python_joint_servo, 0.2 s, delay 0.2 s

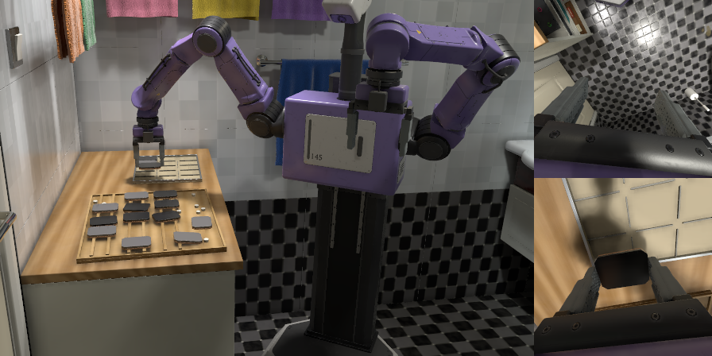R joints 156 19 -82 115 45 -56 -122, 141 -626 69, 1 1 -100, -56 83 0, 69. L joints 152 28 49 84 0 -116 77, 486 172 317, 0 0 -100, 0 100 0, 94. Torso joints 652. Base. Camera 1521 363 597, -87 -36 -33, -39 92 3
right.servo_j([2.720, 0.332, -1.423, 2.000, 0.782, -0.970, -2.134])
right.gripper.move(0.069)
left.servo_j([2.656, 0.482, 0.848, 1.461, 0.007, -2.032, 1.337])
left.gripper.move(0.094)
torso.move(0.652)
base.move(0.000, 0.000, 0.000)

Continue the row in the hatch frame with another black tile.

right.servo_j([2.707, 0.607, -1.619, 1.732, 0.892, -1.070, -2.314])
right.gripper.move(0.061)
